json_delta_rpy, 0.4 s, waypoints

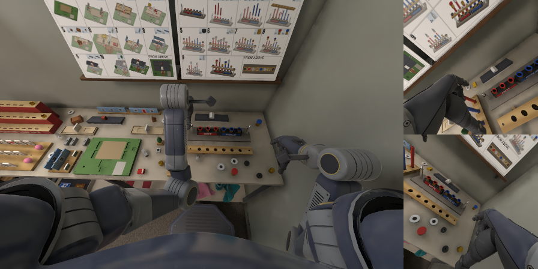R 329 -274 232, 0 0 -100, 100 0 0, 72, tips 15 -12 123, 15 106 124, 6 43 74, -10 40 67, -22 39 60. L 505 69 244, 0 0 -100, -100 0 0, 72, tips 15 12 123, 15 -106 124, 6 -43 74, -10 -40 66, -21 -39 59. Base. Camera 103 1 700, 56 2 -83, 3 -100 0

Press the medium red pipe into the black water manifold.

{"right": {"position": {"x": 0.5, "y": -0.3, "z": -1.0}, "rotation": {"roll": 0.0, "pitch": 0.1, "yaw": 0.0}, "grip": 0.74, "thumb": {"thumb_x": -0.2, "thumb_y": 0.3, "thumb_z": 0.1}, "index": {"index_x": 0.3, "index_y": 0.1, "index_z": 0.5}, "middle": {"middle_x": 0.0, "middle_y": 0.0, "middle_z": -0.1}, "ring": {"ring_x": 0.0, "ring_y": 0.0, "ring_z": -0.2}, "little": {"little_x": 0.2, "little_y": 0.0, "little_z": -0.1}}, "left": {"position": {"x": -12.6, "y": 18.7, "z": -21.4}, "rotation": {"roll": 0.1, "pitch": 0.1, "yaw": -6.1}, "grip": 0.57, "thumb": {"thumb_x": 0.0, "thumb_y": -11.0, "thumb_z": 2.0}, "index": {"index_x": 0.0, "index_y": 11.0, "index_z": 2.0}, "middle": {"middle_x": -0.4, "middle_y": -0.2, "middle_z": -0.5}, "ring": {"ring_x": 0.0, "ring_y": -0.1, "ring_z": -0.1}, "little": {"little_x": 0.3, "little_y": 0.0, "little_z": -0.2}}}
